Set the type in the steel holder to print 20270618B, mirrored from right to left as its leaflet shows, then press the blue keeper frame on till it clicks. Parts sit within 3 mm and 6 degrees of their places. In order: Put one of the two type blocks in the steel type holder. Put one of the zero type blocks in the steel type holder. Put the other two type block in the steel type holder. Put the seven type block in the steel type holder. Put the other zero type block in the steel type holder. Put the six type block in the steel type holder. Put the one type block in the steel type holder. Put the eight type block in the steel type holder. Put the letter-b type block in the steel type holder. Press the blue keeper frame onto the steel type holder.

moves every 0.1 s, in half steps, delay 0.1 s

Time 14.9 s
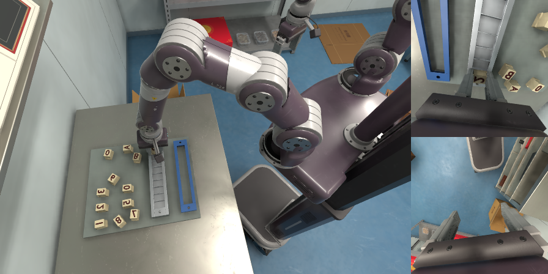C560 R576649425501600499424500435094e612539397 L457693345490599506402492483040e492573336

hold
hold
L504490499
L504480499
L502472499
L500470500500498500500
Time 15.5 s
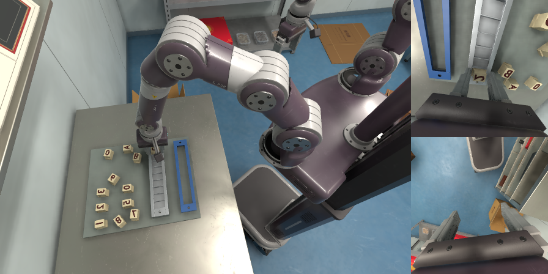C560 R576649425501600499424500435094e612539397 L457691345490599506402491483040e493572336

L489476499502488499500
L473484500501474498500
L449490498503456497500
L432494497503440497500
L422498498503430497500
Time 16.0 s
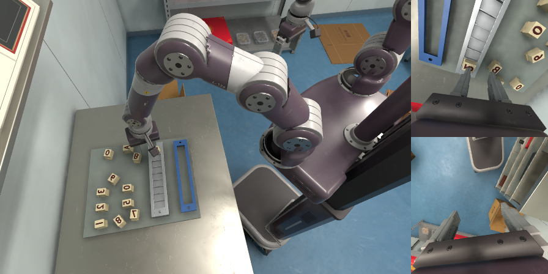C560 R577649425501600499424500435094e612539397 L448686345490599506410494457040e492571335

L420500498503424497500
L418502497503424497500
L418506497504424499500
L420510498504426501500
L426512496504434501500
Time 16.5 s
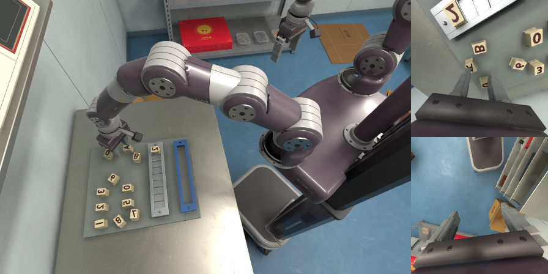C560 R576649425501600499424500435094e612539397 L425687344492600502460499408040e484584335

L445512497502450501500
L466512499501466502500
L484508501501482502500
hold
hold
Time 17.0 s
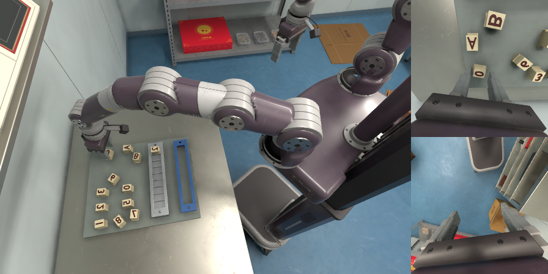C560 R576649425501600499424500435094e612539397 L414691344492600500495500400040e478600335

hold
L502514499501502502500
L502530499
L502528499
L502518499
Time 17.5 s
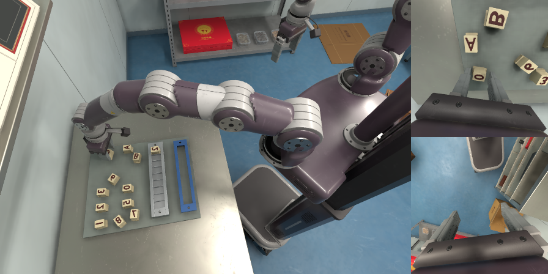C560 R576649425501600499424500435094e612539397 L414695344491600501494500400040e478602335

hold
hold
hold
L502498499500500500460
hold
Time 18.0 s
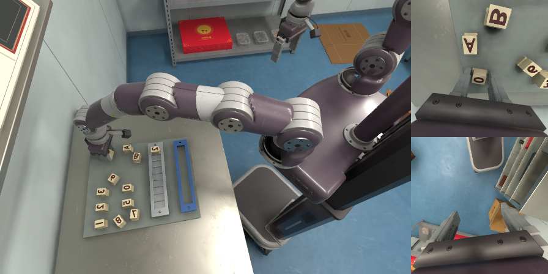C560 R577649425501600499424500435094e612539397 L414697344491600501494500400039e478604335

hold
hold
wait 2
L502486501
L502472501
L504454499
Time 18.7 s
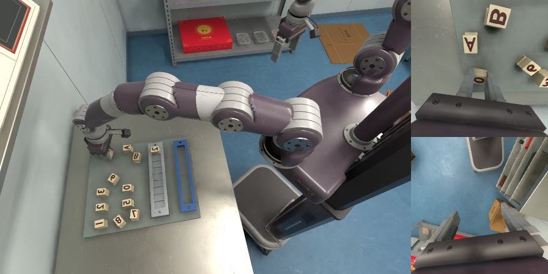C560 R576649425501600499424500435094e612539397 L413695344491600501494500400027e478604335

L506444498500502500500
L518452499500512500500
L534468496499526498500
L555476495499544496500
L573478493499562496500
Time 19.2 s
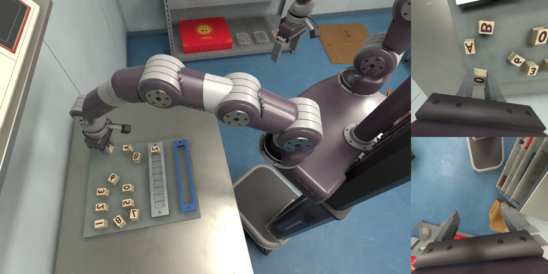C560 R576649425501600499424500435094e612539397 L418685343491600502479500402027e481591334

L585482492499572498500
L591486490499576498500
L593490490499576496500
L591496490499576498500
L587502491502574499500
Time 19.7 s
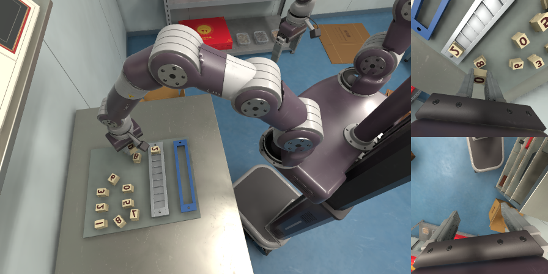C560 R577649425501600499424500435094e612539397 L442681341495600506421500438027e489574332

L581506491502568499500
L562512492500552500500
L542516494500534500500
L522510498499516498500
hold
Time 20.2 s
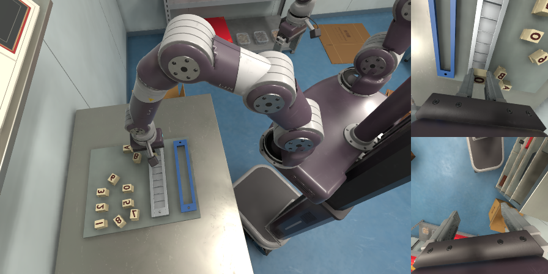C560 R577649425501600499424500435094e612540397 L458685339498600509402500483027e494568330

hold
hold
L502514499502500501500
L502530499
L502530499
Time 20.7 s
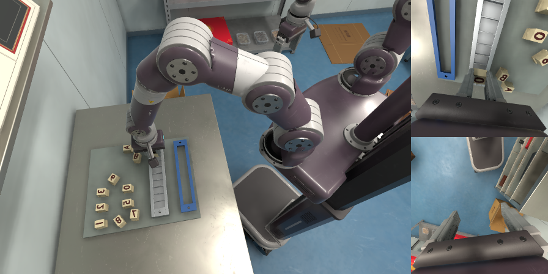C560 R577649425501600499424500435094e612539397 L458687339499600509401500483027e494569330

L502524501
L504520501
L504514499
L504506499
hold
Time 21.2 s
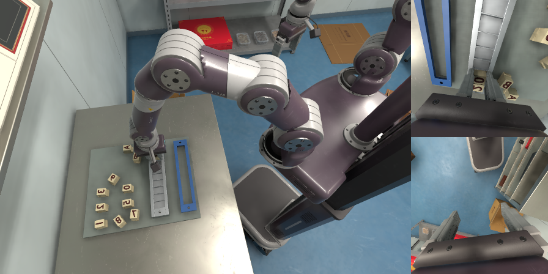C560 R576649425501600499424500435094e612539397 L458694339499600510401500483027e491575331

hold
L502500499500502500513
hold
hold
hold
L502490501
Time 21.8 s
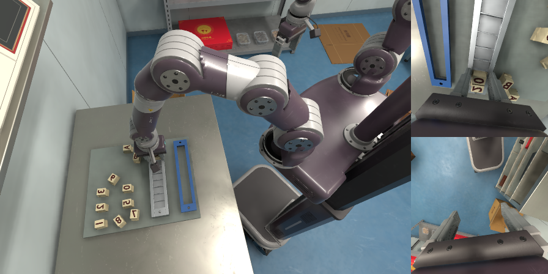C560 R576649425501600499424500435094e612539397 L458694339499600509401500484040e490575331

L502482501
L504476499
L504470499
L496470493
L486478481498500501500
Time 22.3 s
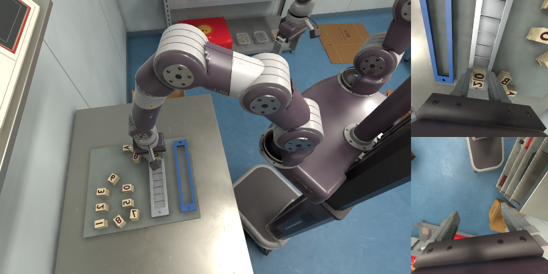C560 R576649425501600499424500435094e612539397 L458689339498600510401500484040e492572330

L471486465496500501500
L455492446496500501500
L444494435495498504500
L440496428495500504500
L436500425495500504500
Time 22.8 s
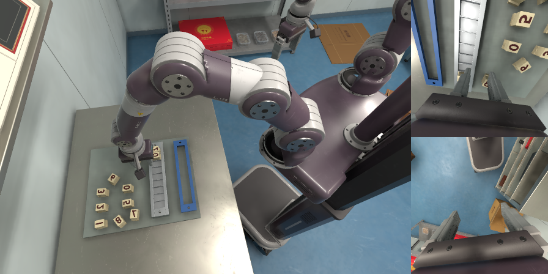C560 R576649425501600499424500435094e612539397 L448686328497600507401499483040e490573324

L436502425493500504500
L437502427493500504500
L435504427493500504500
L437508427493500504500
L440510430495498504500
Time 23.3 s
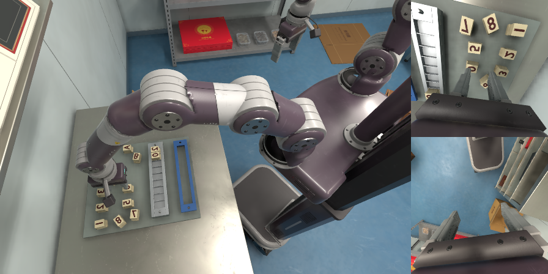C560 R576649425501600499424500435094e612539397 L430687308495600502401496484040e484584314

L452512441495500504500
L467514458495500504500
L481510476
L493502492
hold
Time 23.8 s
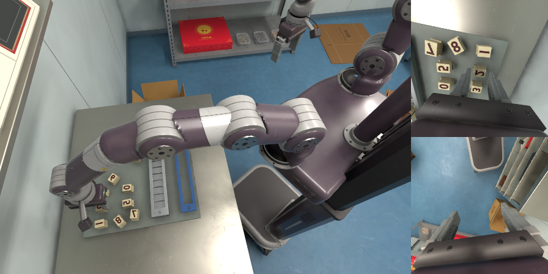C560 R576649425501600499424500435094e612539397 L418691294494600498402494484040e480598307

hold
hold
L500516500
L501532502
L502530501
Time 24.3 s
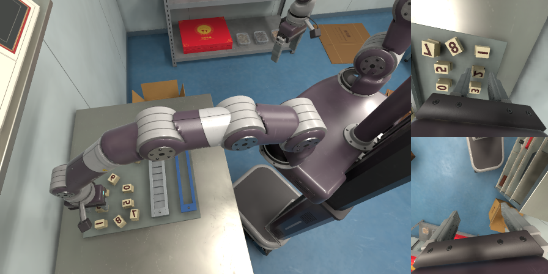C560 R577649425501600499424500435094e612539397 L417692294494600498402493484040e480600307

L504518499
L504506499
hold
L502498501
L502498501501500502460
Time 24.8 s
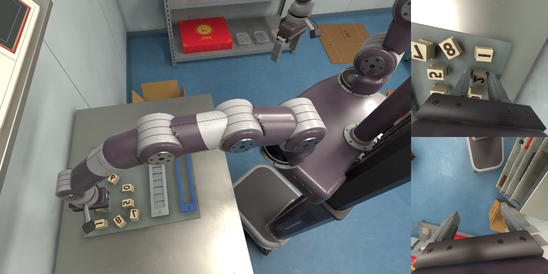C560 R577649425501600499424500435094e612539397 L417697294494600498402493484040e479604307

hold
hold
hold
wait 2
L502486499
L502472499
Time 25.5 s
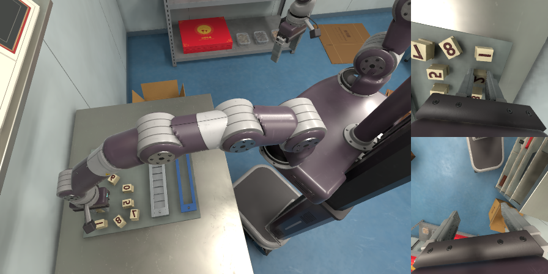C560 R576649425501600499424500435094e612539397 L417697294493600498402493484027e479603307

L502454499
L507444502
L515452510
L527470521
L540478538
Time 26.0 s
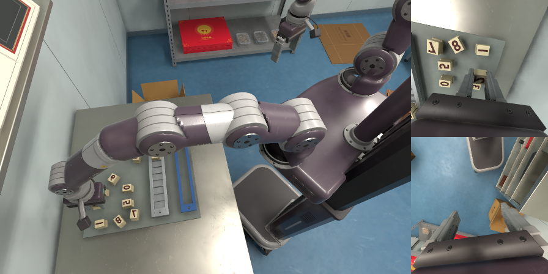C560 R577649425501600500424500435094e612539397 L419687295492600498402492484027e481594308

L556480550
L567482558
L570486563
L571490565
Re500502500 L571494565e521454536
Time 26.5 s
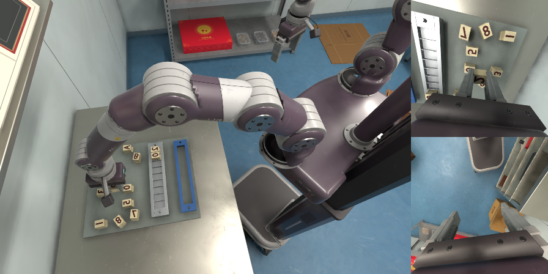C560 R577649425501600500424500435094e612540397 L433682309492600498402492484027e488577316

L571496565
L570500563
L568504562
L562508557
L548512544
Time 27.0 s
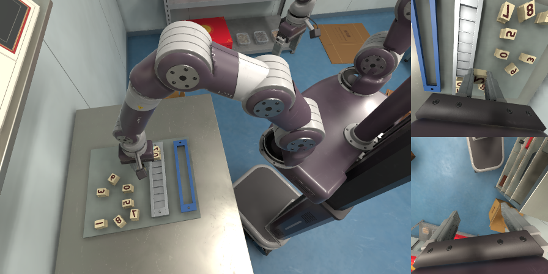C560 R576649425501600500424500435094e612540397 L452682326492600498402492483027e494567326

L533514528
L518510513
hold
hold
hold
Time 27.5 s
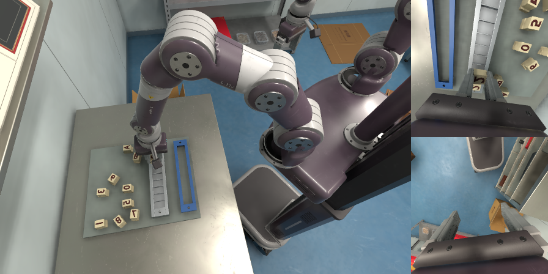C560 R576649425501600499424500435094e612540397 L459685333493600498402493484027e495567331

L502514499
L502530499
L502530499
L502522499
L502518501
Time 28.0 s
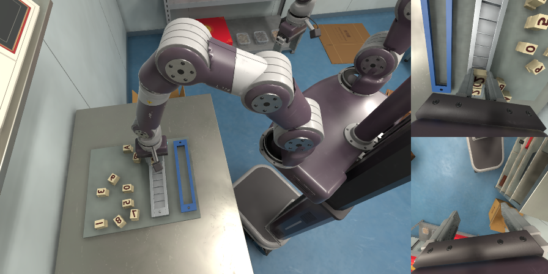C560 R576649425501600499424500435094e612540397 L459690333493600498402493484027e493571331

L504516501
hold
L502500499
hold
hold
L502500499501500502513
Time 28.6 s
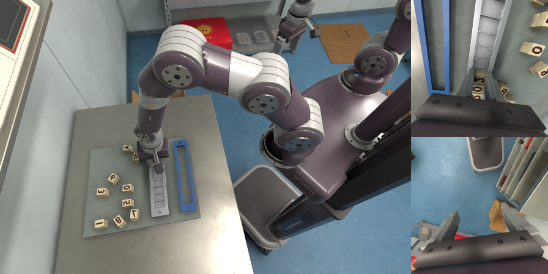C560 R577649425501600499424500435094e612540397 L459694333493600498402493484027e491573331

hold
hold
hold
L502492499
L504482499
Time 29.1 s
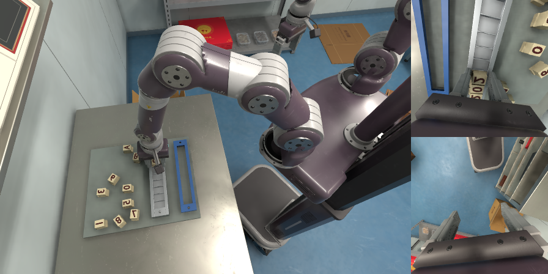C560 R576649425501600499424500435094e612540397 L459694333492600498402492483040e491574331

L504474499
L502468499
L500470492502492499492
L496478478501480498500
L488486460501462498500
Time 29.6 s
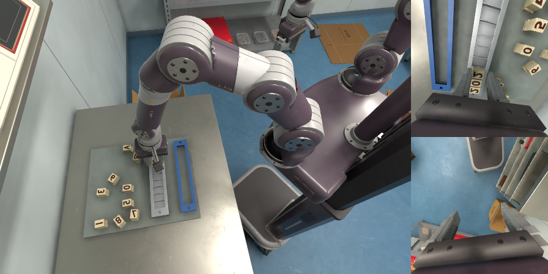C560 R577649425501600499424500435094e612540397 L459687332493600499403493479032e494569330

L482492439504442499500
L477496421506428498500
L475500414505420496500
L475502414503418497500
L474504412503418497500
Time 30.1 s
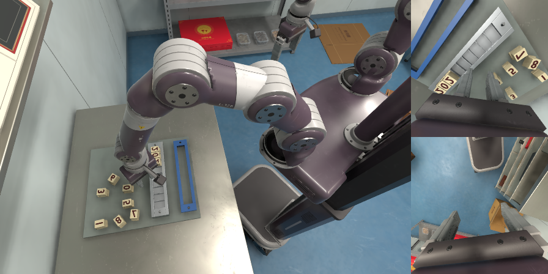C560 R576649425501600499424500435094e612540397 L453687313496600500434497425032e492570318

L475508414501420498500
L477512419501422498500
L480514433499436498500
L486514452499454498500
L492510471500474500500
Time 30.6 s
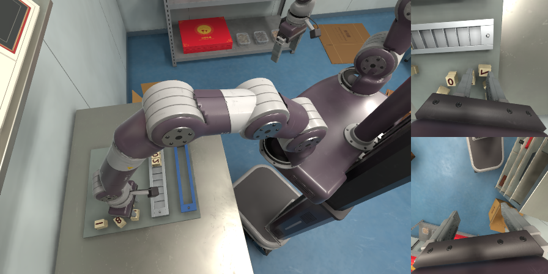C560 R576649425501600499424500435094e612540397 L446690292500600501497501400032e489579305

L499504488498490501500
hold
hold
hold
L502516501
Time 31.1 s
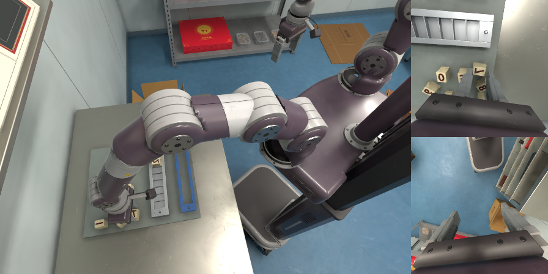C560 R577649425501600499424500435094e612540397 L445691289500600500505500400032e488581302

L503532503
L501530502
L500518500501500502500
hold
hold
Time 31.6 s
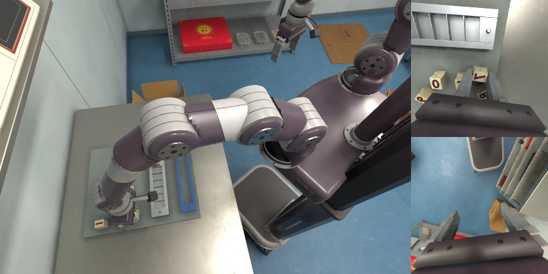C560 R576649425501600500424500435094e612540397 L445698289500600500505500400032e486586302

L502498501
L502498501500500500468
hold
hold
hold
hold
